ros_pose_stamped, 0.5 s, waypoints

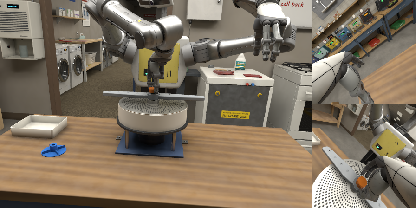R 550 6 1036, 1 0 -100, -97 -24 0, 45, tips 14 20 134, 26 81 135, 7 82 135, -11 44 71. L 671 326 1185, 0 0 -100, -100 0 0, 104, tips 9 10 133, 26 -112 135, 6 -113 135, -11 -44 71. Base. Camera 1382 57 1245, -95 -5 -31, -6 100 4
right_pose: {position: {x: 0.5503, y: 0.0064, z: 1.0362}, orientation: {x: -0.788, y: 0.616, z: -0.003, w: 0.001}}
right_gripper: {position: 0.0451}
right_thumb: {thumb_x: 0.0136, thumb_y: 0.0202, thumb_z: 0.1337}
right_index: {index_x: 0.0255, index_y: 0.0814, index_z: 0.1350}
right_middle: {middle_x: 0.0071, middle_y: 0.0815, middle_z: 0.1350}
right_ring: {ring_x: -0.0109, ring_y: 0.0439, ring_z: 0.0708}
left_pose: {position: {x: 0.6714, y: 0.3259, z: 1.1850}, orientation: {x: 0.707, y: -0.707, z: -0.001, w: 0.001}}
left_gripper: {position: 0.1037}
left_thumb: {thumb_x: 0.0087, thumb_y: 0.0101, thumb_z: 0.1330}
left_index: {index_x: 0.0258, index_y: -0.1124, index_z: 0.1349}
left_middle: {middle_x: 0.0065, middle_y: -0.1126, middle_z: 0.1353}
left_ring: {ring_x: -0.0106, ring_y: -0.0435, ring_z: 0.0713}
base: {forward: 0.0000, left: 0.0000, turn_left: 0.000}

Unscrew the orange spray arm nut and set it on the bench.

right_pose: {position: {x: 0.5501, y: 0.0053, z: 1.0362}, orientation: {x: -0.343, y: 0.939, z: 0.003, w: 0.001}}
right_gripper: {position: 0.0452}
right_thumb: {thumb_x: 0.0136, thumb_y: 0.0203, thumb_z: 0.1337}
right_index: {index_x: 0.0248, index_y: 0.0818, index_z: 0.1353}
right_middle: {middle_x: 0.0072, middle_y: 0.0815, middle_z: 0.1350}
right_ring: {ring_x: -0.0108, ring_y: 0.0437, ring_z: 0.0702}
left_pose: {position: {x: 0.6709, y: 0.3258, z: 1.1854}, orientation: {x: 0.707, y: -0.707, z: -0.002, w: 0.000}}
left_thumb: {thumb_x: 0.0088, thumb_y: 0.0099, thumb_z: 0.1331}
left_index: {index_x: 0.0259, index_y: -0.1124, index_z: 0.1348}
left_ring: {ring_x: -0.0109, ring_y: -0.0439, ring_z: 0.0716}
base: {forward: -0.0001, left: -0.0001, turn_left: 0.000}
